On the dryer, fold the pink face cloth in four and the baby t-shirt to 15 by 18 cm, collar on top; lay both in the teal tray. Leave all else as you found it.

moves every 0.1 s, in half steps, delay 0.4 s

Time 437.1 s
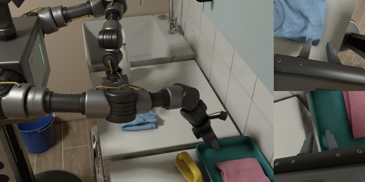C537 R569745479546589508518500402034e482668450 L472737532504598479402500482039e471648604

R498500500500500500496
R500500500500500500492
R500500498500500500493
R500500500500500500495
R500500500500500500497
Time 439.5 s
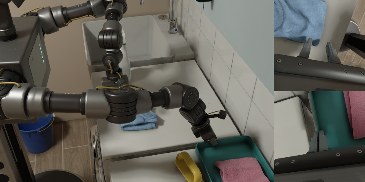C537 R569744481546588509518500402003e482667449 L472737532504598479402500482039e471648604

R491498547
R491498547498500498500
R490498549
R489498547
R489498547
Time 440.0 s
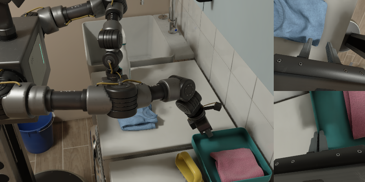C537 R566744492546588509518501402003e483667455 L472737532504598479402500482039e471648604

R489496545
R489498545
R489498547
R489498547
R491498545
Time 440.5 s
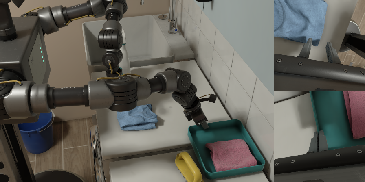C537 R564744505546588509518501402003e482667465 L472737532504598479402500482039e471648604

R491498545
R489498545
R489498547
R489498545
R489498545
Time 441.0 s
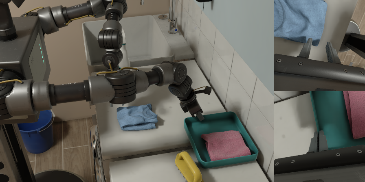C537 R561744517546588509518501402003e481668475 L472737532504598479402500482039e471648604

R491498537498500498500
R493498526
R497498513
hold
hold
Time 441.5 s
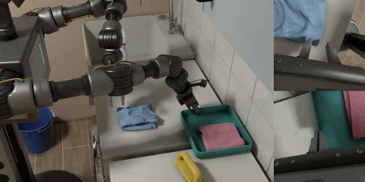C537 R559744528546588509518501402003e478669487 L472737532504598479402500482039e471648604

hold
R500496500
R499496504
R499498513
R496500521
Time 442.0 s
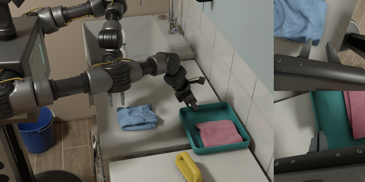C537 R558744532546588509518500402003e476670492 L472737532504598479402500482039e471648604

R492498528498500498500
R486498533e475510548
R483498536e476506544
R477498535498500498500e487500525
R471498537e499490504
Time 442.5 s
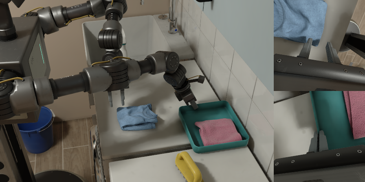C537 R558744535546588509518501402003e475671496 L472737532504598479402500482039e471648604

R464500534
R461498528
R459496521
R456498515
R453500512
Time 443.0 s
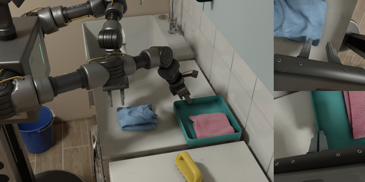C537 R552744545546588508518500402003e471672504 L472737532504598479402500482039e471648604

R453500508
R454498505
R458498505
R468500503
R478504502
